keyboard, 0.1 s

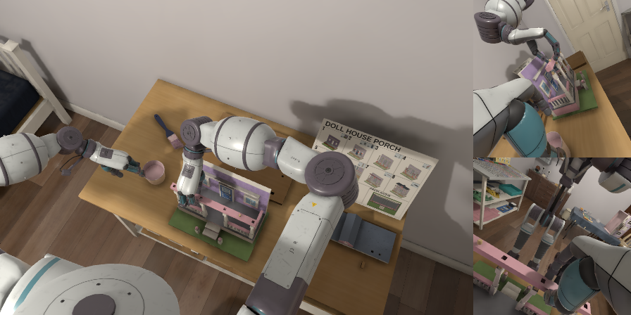R -143 1196 459, 2 100 -5, -42 -4 -91, 14, tips 21 41 152, 33 75 155, 9 75 154. L -394 1267 569, 26 97 -2, -96 26 9, 46, tips 21 -12 153, 21 -103 154, 9 -54 93. Base. Camera 1441, 0 89 45, 100 0 0

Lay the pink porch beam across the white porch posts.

R> f1 x14
